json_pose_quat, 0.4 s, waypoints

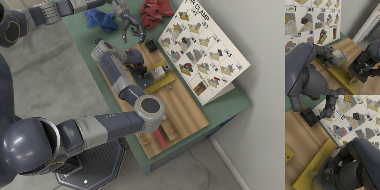R 466 56 118, 3 -20 -98, 99 16 0, 1, tips 15 35 124, 16 58 125, 6 44 64, -10 41 57, -22 41 51. L 517 174 139, -49 -74 -46, -83 56 0, 51, tips 15 -14 124, 23 -79 125, 7 -80 126, -10 -40 65, -21 -39 59. Base. Camera 267 -411 1049, 16 33 -93, 88 -48 -2
{"right": {"position": [0.466, 0.056, 0.118], "rotation": [0.079, 0.643, 0.759, -0.067], "gripper": 0.001, "thumb": [0.015, 0.035, 0.124], "index": [0.016, 0.058, 0.125], "middle": [0.006, 0.044, 0.064], "ring": [-0.010, 0.041, 0.057], "little": [-0.022, 0.041, 0.051]}, "left": {"position": [0.517, 0.174, 0.139], "rotation": [0.458, 0.401, -0.755, 0.245], "gripper": 0.051, "thumb": [0.015, -0.014, 0.124], "index": [0.023, -0.079, 0.125], "middle": [0.007, -0.080, 0.126], "ring": [-0.010, -0.040, 0.065], "little": [-0.021, -0.039, 0.059]}, "base": [0.000, 0.000, 0.000]}

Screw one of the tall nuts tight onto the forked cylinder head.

{"right": {"position": [0.467, 0.055, 0.118], "rotation": [0.060, 0.834, 0.541, -0.090], "gripper": 0.000, "thumb": [0.017, 0.049, 0.119], "index": [0.018, 0.044, 0.120], "middle": [0.006, 0.044, 0.063], "ring": [-0.010, 0.042, 0.056]}, "left": {"gripper": 0.050, "ring": [-0.010, -0.040, 0.066]}}
